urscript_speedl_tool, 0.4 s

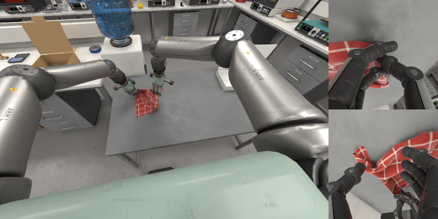R -32 539 546, -2 98 19, -40 17 -90, 59, tips 0 -39 145, 23 37 147, 0 37 147, -23 37 147. L -220 604 586, 21 91 35, -19 -31 93, 0, tips 0 -2 142, 23 12 140, 0 -15 148, -23 7 141. Base. Head -10 55. Camera 1429, 0 82 57, 100 0 0

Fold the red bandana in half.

speedl(in_tool([-0.018, 0.075, -0.003, -0.04, 0.02, 0.46]), a=5) # right
rq_move(134) # right
set_thumb([0.000, 0.000, 0.000]) # right
set_index([0.000, 0.000, 0.000]) # right
set_middle([0.000, 0.000, 0.000]) # right
set_ring([0.000, 0.000, 0.000]) # right
speedl(in_tool([0.001, -0.001, -0.002, 0.02, -0.11, -0.03]), a=5) # left
rq_move(255) # left
set_thumb([0.000, 0.000, 0.000]) # left
set_index([0.000, 0.000, 0.000]) # left
set_middle([0.000, 0.000, 0.000]) # left
set_ring([0.000, 0.000, 0.000]) # left
set_base([0.000, 0.000, 0.000])
set_head([0.00, 0.00])
